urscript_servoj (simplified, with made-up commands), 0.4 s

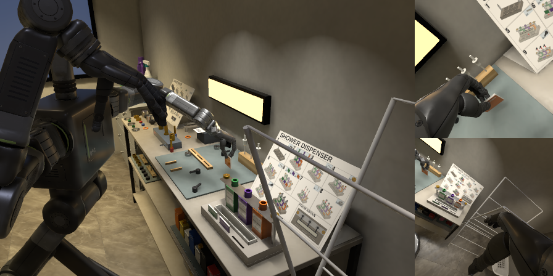R joints 107 67 -38 103 -75 116 -162, 323 -339 549, 0 0 -100, 89 45 0, 96, tips 15 -12 123, 21 106 124, 4 106 125, -13 107 122, -28 104 102. L joints 83 77 -101 104 44 -52 71, 479 447 113, 3 1 -100, -92 -38 -3, 0, tips 15 -39 125, 24 -55 125, 7 -54 126, -10 -43 56, -22 -42 51. Torso joints 305. Base. Camera 534 -878 736, -10 92 -37, 99 10 -2
right: servoj([1.8677, 1.1667, -0.6711, 1.7933, -1.3145, 2.0175, -2.8244])
right: rq_move(0)
right: set_thumb([0.015, -0.012, 0.123])
right: set_index([0.021, 0.106, 0.124])
right: set_middle([0.004, 0.106, 0.125])
right: set_ring([-0.013, 0.107, 0.122])
right: set_little([-0.028, 0.104, 0.102])
left: servoj([1.4455, 1.3384, -1.7709, 1.8199, 0.7635, -0.8993, 1.2414])
left: rq_move(254)
left: set_thumb([0.015, -0.039, 0.125])
left: set_index([0.024, -0.055, 0.125])
left: set_middle([0.007, -0.054, 0.126])
left: set_ring([-0.010, -0.043, 0.056])
left: set_little([-0.022, -0.042, 0.051])
set_torso([0.305])
set_base([0.000, 0.000, 0.0000])

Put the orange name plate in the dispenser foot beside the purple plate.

right: servoj([1.8680, 1.1810, -0.6636, 1.7982, -1.3048, 2.0191, -2.8270])
left: servoj([1.4488, 1.3467, -1.7688, 1.8391, 0.7555, -0.9103, 1.2490])
left: set_thumb([0.016, -0.051, 0.121])
left: set_index([0.022, -0.050, 0.123])
left: set_middle([0.006, -0.046, 0.122])
left: set_ring([-0.010, -0.043, 0.055])
left: set_little([-0.021, -0.041, 0.052])
set_base([0.040, 0.032, -0.1173])
